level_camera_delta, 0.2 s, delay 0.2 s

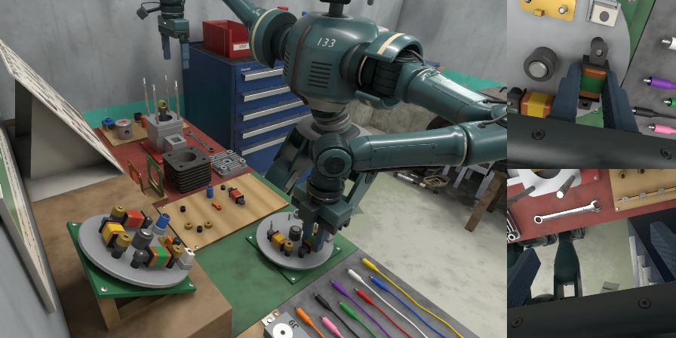R -227 265 1013, 0 100 0, -62 0 79, 110. L 150 479 476, -1 100 0, 62 0 -79, 21. Base. Camera 525, 3 54 84, 100 -5 0

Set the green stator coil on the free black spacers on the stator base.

L500503500500500500479 B500500500
